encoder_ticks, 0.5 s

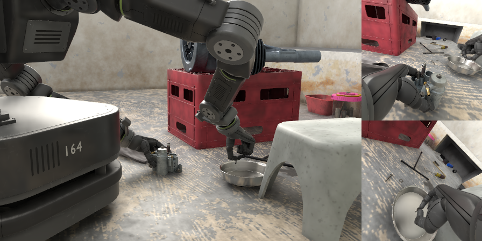R joints 47 68 -90 98 17 -47 95, 466 -392 65, 0 0 -100, 90 -43 0, 0, tips 14 30 90, 16 45 92, 6 37 55, -9 35 50, -18 35 45. L joints 36 12 -88 72 -11 -16 118, 433 -150 34, -13 -73 -67, -98 19 -1, 60, tips 12 -7 106, 20 -78 107, 6 -81 107, -9 -36 47, -18 -35 43. Torso joints 59. Camera -521 -758 409, 85 48 -21, 49 -87 0
2587,2818,1027,3164,2247,1508,3133,0,14,30,90,16,45,92,6,37,55,-9,35,50,-18,35,45,2462,2180,1050,2863,1928,1871,3395,60,12,-7,106,20,-78,107,6,-81,107,-9,-36,47,-18,-35,43,59

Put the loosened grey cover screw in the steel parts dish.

2541,2764,1031,3079,2195,1547,3173,0,15,33,88,16,41,90,6,37,55,-9,35,50,-18,35,45,2467,2179,1045,2864,1935,1869,3395,45,13,-27,105,19,-65,108,4,-60,105,-9,-36,46,-18,-35,43,59
